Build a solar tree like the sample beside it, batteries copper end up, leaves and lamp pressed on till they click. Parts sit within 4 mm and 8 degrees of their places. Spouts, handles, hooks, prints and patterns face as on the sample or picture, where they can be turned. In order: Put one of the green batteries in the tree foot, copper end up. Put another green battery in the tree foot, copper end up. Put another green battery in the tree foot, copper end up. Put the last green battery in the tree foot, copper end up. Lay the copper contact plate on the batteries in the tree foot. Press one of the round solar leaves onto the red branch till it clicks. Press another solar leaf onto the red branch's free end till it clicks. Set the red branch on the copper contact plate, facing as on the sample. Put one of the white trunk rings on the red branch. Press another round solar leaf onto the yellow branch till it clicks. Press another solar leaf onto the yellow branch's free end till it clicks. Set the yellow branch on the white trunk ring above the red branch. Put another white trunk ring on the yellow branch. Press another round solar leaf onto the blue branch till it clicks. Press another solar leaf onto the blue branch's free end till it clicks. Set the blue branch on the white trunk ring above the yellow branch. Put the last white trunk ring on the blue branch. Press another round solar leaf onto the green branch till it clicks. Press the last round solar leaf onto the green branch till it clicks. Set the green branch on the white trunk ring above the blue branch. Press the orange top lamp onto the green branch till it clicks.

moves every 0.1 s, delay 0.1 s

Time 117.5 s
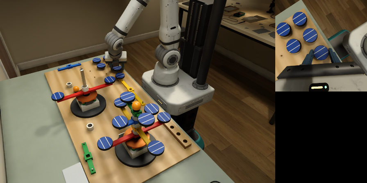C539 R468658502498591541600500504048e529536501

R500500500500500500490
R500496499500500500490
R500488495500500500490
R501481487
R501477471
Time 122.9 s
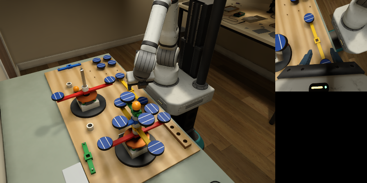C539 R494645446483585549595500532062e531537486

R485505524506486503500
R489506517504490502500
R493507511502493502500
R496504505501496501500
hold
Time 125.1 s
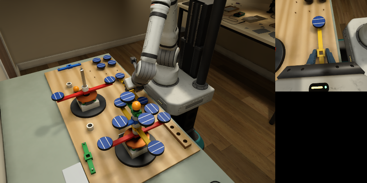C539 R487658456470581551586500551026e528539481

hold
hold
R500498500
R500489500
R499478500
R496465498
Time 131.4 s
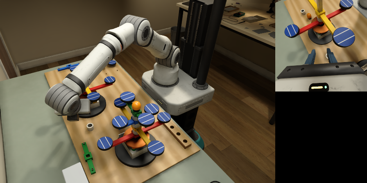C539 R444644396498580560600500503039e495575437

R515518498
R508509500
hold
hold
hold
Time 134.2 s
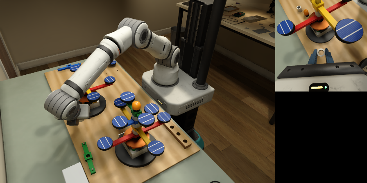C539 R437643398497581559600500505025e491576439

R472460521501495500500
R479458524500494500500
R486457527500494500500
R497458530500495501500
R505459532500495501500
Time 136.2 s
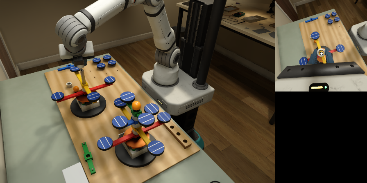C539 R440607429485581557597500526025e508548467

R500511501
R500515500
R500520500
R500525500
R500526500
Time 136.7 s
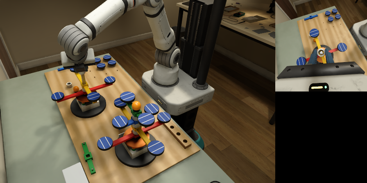C539 R440616429485581557597500526025e507548466

R500524500
R500520500
R500515500
R500510500
R500505500
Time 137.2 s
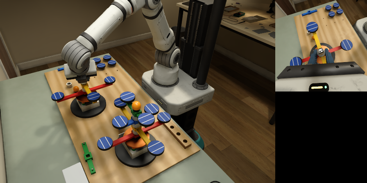C539 R440626429485581557597500526025e505550465

hold
hold
R500501500500500500536
hold
hold
hold
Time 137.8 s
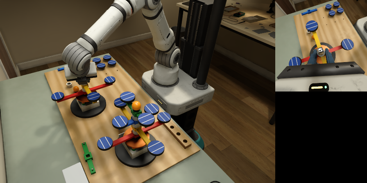C539 R440627429485581557597500526036e505550464

hold
hold
hold
hold
R500494500
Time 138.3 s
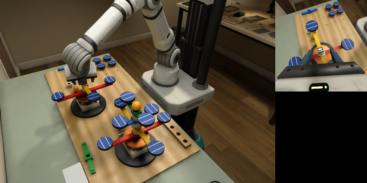C539 R440627429485581557597500526061e505550464

R500484501
R502476509500502500500
R503473522499506500500
R504479537498509500500
R505490549497511500500
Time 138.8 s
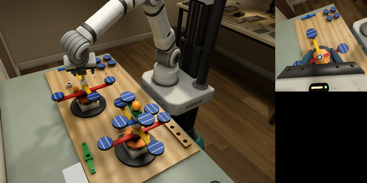C539 R441617437489582557598500519061e508546471

R507501554497511499500
R507508555497511499500
R506511554497511500500
R506512554497511500500
R506514554498511500500
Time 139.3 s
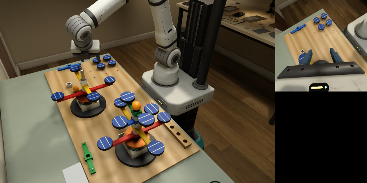C539 R444620465500585553600500499061e515540487

R506515553498511500500
R505516552497511500500
R505517552497511501500
R505518552498511501500
R506519552498510501500
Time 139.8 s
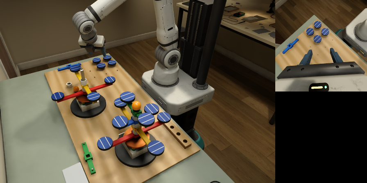C539 R447629493510588547598500479061e520538497

R505519551498510501500
R505520551498511501500
R505522550498511501500
R505523550497511501500
R504523546498510501500
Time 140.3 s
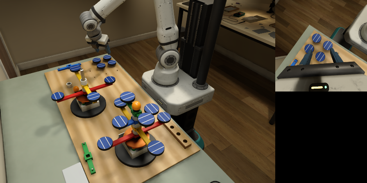C539 R450640519517590540592500461061e519537503

R503522539498508501500
R502521528499506501500
R501518518499505501500
R500513510500503501500
R500507504500502500500
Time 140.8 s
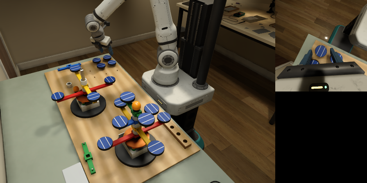C539 R451650533520591535587500451061e513539506

hold
hold
R500506499
R500512499
R500515499
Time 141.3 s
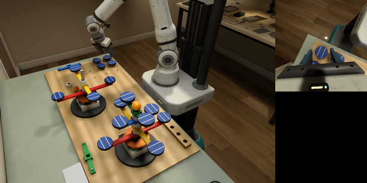C539 R451653533521591535587500450061e511539506

R499514500
R500510500
R500507500
hold
hold
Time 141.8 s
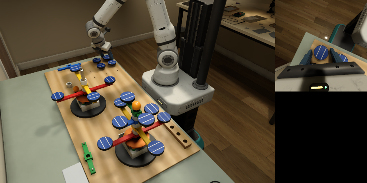C539 R451658533521591535587500450061e507540507

hold
R500500500500500500460
R500500500500500500460
R500500500500500500460
R500500500500500500460
R500500500500500500460
R500500500500500500490
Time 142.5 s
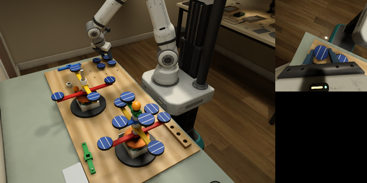C539 R451658533521591535587500450048e507540507

R500496500500499500490
R500489500500497500490
R498483500500493500500
R494483499500488500500
R489485497500484500500
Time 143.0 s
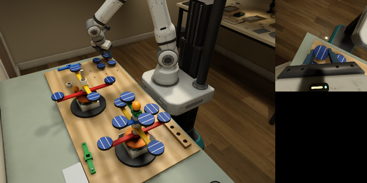C539 R451653533518591537590500456048e512539506

R485487496500482500500
R483488495500481500500
R481490494500480500500
R481493493500480501500
R480494493500480501500
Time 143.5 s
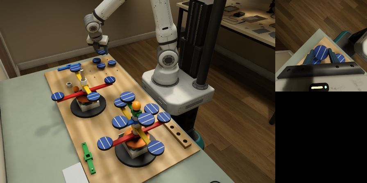C539 R442647530505591541599499488048e515538505

R480494493500480500500
R480495493500481500500
R480496493500481500500
R480496492500480500500
R479497492500480500500
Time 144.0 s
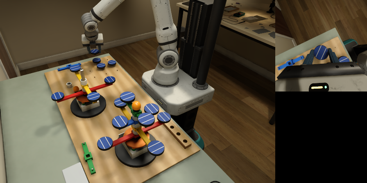C539 R432645526491591540597499523048e515538504

R479498492500481501500
R479498492500481501500
R480499492500480500500
R480500492500480500500
R480501492500481500500
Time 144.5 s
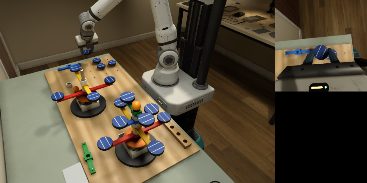C539 R421644522478591534583499556048e512539504

R480502491500481501500
R481505491500480500500
R483507492500481500500
R487508494500484500500
R492509496500487501500
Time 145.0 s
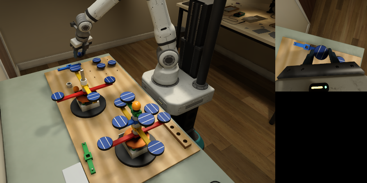C539 R412646518468591525560499580048e508540504

R496508498500491501500
R498505499500494500500
hold
R500501500
hold
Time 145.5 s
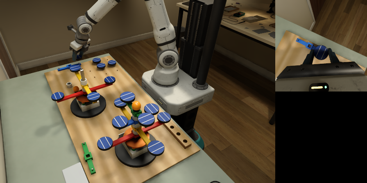C539 R410650517465591521550499587048e507541504

hold
R501506500
R502513500
R501514500
R500510500
R500507500
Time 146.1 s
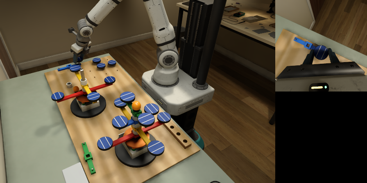C539 R410654517465591521550499587048e504542504

R500507500
R500508500
R500507500
R500504500
R500501500
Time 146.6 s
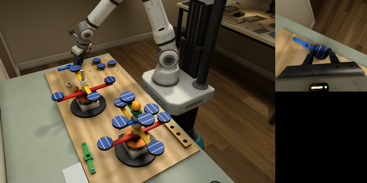C539 R410656517464591521550500587048e503542504

R500501500499500499500
hold
hold
hold
R501501500500500500514
hold
